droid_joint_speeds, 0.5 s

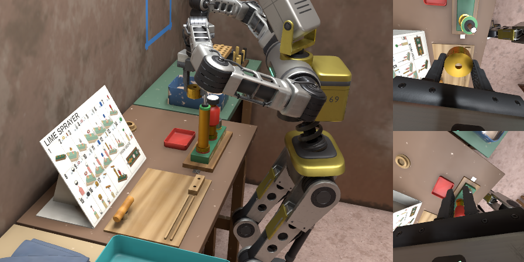R joints 123 78 -99 119 -72 107 109, 333 -335 292, 0 0 -100, -91 -42 0, 18. L joints 110 15 -85 100 111 -96 147, 357 -5 302, 0 0 -100, -87 50 0, 49. Torso joints 396. Base. Camera 444 1630 1021, -5 -88 -47, -100 4 4

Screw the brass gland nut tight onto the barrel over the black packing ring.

[0.00, 0.00, 0.00, 0.00, 0.00, 0.00, 0.00, 0.84, 0.10, -0.15, 0.10, -0.04, 0.12, -0.05, 0.15, 0.66, 0.000, 0.000, 0.000, 0.000]
